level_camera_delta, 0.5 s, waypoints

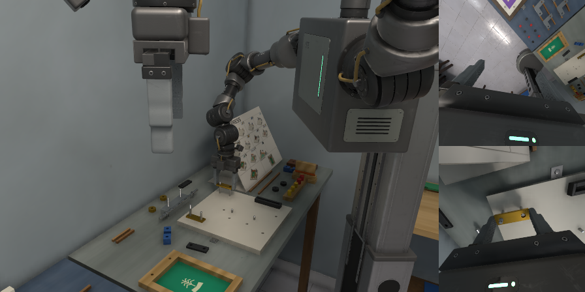R 34 638 1248, 0 100 0, 87 0 -50, 70. L -55 116 378, 0 100 0, -2 0 100, 110. Base. Camera 703, 1 36 93, 100 -2 0

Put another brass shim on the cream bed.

R499501497501500501490 L500500500 B500500500
